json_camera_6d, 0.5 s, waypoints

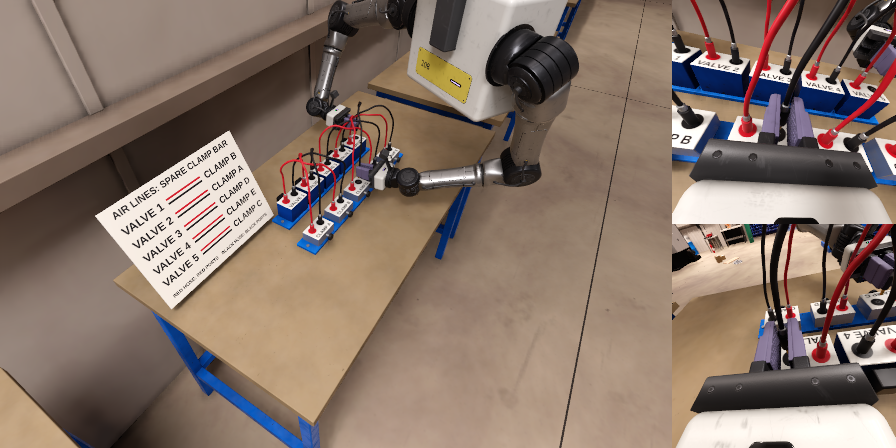R 72 -381 1438, 83 47 -30, -54 59 -59, 12. L 87 -184 1286, -86 -29 42, 50 -61 61, 12. Base. Camera 885, 1 -70 -71
{"right": {"position": [0.072, -0.381, 1.438], "rotation": [0.101, -0.655, -0.748, -0.543, 0.594, -0.594], "gripper": 0.012}, "left": {"position": [0.087, -0.184, 1.286], "rotation": [-0.080, -0.735, -0.674, 0.498, -0.615, 0.611], "gripper": 0.012}, "base": [0.000, 0.000, 0.000]}

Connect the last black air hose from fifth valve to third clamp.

{"right": {"position": [0.073, -0.380, 1.438], "rotation": [0.103, -0.655, -0.749, -0.543, 0.594, -0.594], "gripper": 0.000}, "left": {"position": [0.086, -0.184, 1.287], "rotation": [-0.080, -0.735, -0.673, 0.499, -0.614, 0.611], "gripper": 0.000}, "base": [0.000, 0.000, 0.000]}
